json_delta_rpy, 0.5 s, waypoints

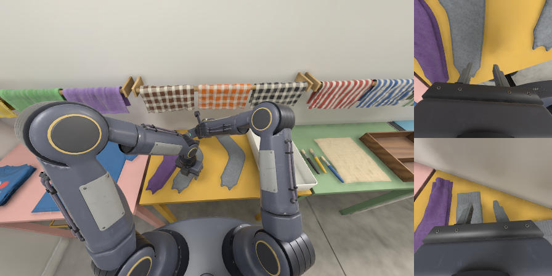R 644 44 80, 63 33 -70, 46 -89 0, 46. L 357 57 77, 0 1 -100, -47 -88 0, 46. Base. Head -3 49. Camera 51 -4 691, 66 -3 -75, -5 -100 0

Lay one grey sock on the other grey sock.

{"right": {"position": {"x": 6.6, "y": -173.3, "z": -31.7}, "rotation": {"roll": -0.1, "pitch": 0.1, "yaw": -0.1}}, "left": {"position": {"x": 1.0, "y": -178.0, "z": -28.2}, "rotation": {"roll": -0.1, "pitch": 0.0, "yaw": 0.0}}, "base": {"forward": -0.1, "left": 0.2, "turn_left": 0.0}, "head": {"pan": -0.1, "tilt": 0.0}}
